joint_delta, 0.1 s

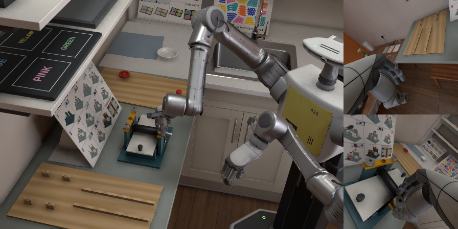R joints 129 49 -138 111 117 -81 166, 575 -319 143, -1 -1 -100, -37 -93 1, 32, tips 15 27 134, 25 75 135, 7 75 135, -11 44 71. L joints 83 50 -63 140 62 -101 101, 527 60 183, 0 -1 -100, -100 2 0, 30, tips 15 -28 134, 25 -74 135, 7 -73 135, -11 -74 131. Torso joints 727. Base. Camera 1345 788 1235, -47 -64 -60, -83 56 6

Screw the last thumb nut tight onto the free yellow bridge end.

R444628604635245466383501t500500500i500500500m500500500r500500500 L500500500500500500500499t500500500i499499500m500501500r500500500 B500500500
